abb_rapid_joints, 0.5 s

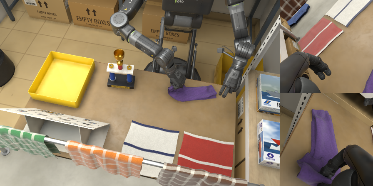R joints 77 25 -85 84 84 -59 -15, 501 -17 48, -5 -14 -99, 31 94 -15, 4, tips 16 31 125, 24 50 126, 8 51 125, -10 43 56, -22 42 51. L joints 42 23 -13 101 32 -96 5, 548 223 127, 0 0 -100, -96 28 0, 44, tips 15 -17 124, 24 -76 125, 6 -76 125, -10 -40 66, -21 -39 59. Torso joints 296. Base. Camera 1293 -112 1173, -53 -7 -84, -14 99 1
T_ROB_R: MoveAbsJ [77.4,24.7,-85.5,83.9,83.8,-58.9,-14.9], vmax, fine, tool0;
T_ROB_R: g_MoveTo 4.5;
T_ROB_R: Set_thumb [15.7,31.4,125.4];
T_ROB_R: Set_index [24.4,50.5,125.8];
T_ROB_R: Set_middle [7.6,51.4,125.4];
T_ROB_R: Set_ring [-10.5,43.0,55.7];
T_ROB_R: Set_little [-22.0,41.9,51.0];
T_ROB_L: MoveAbsJ [41.5,22.7,-13.5,101.0,32.3,-95.6,4.6], vmax, fine, tool0;
T_ROB_L: g_MoveTo 44.1;
T_ROB_L: Set_thumb [15.4,-17.3,124.2];
T_ROB_L: Set_index [23.9,-76.3,125.4];
T_ROB_L: Set_middle [6.0,-76.5,125.0];
T_ROB_L: Set_ring [-9.9,-39.9,66.0];
T_ROB_L: Set_little [-21.1,-39.4,59.0];
Set_torso [295.6];
Set_base [0.0,0.0,0.0];

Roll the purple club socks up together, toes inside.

T_ROB_R: MoveAbsJ [83.6,11.3,-88.6,70.6,87.1,-73.6,-22.2], vmax, fine, tool0;
T_ROB_R: g_MoveTo 0.0;
T_ROB_R: Set_thumb [19.5,69.8,108.3];
T_ROB_R: Set_index [18.1,32.5,117.2];
T_ROB_R: Set_middle [4.2,35.4,116.5];
T_ROB_R: Set_ring [-10.7,43.4,55.5];
T_ROB_R: Set_little [-21.4,41.0,51.3];
T_ROB_L: MoveAbsJ [41.5,22.7,-13.4,101.0,32.3,-95.6,4.7], vmax, fine, tool0;
T_ROB_L: g_MoveTo 44.2;
T_ROB_L: Set_thumb [15.3,-17.0,124.9];
T_ROB_L: Set_ring [-9.9,-39.8,66.0];
T_ROB_L: Set_little [-21.5,-39.6,58.6];
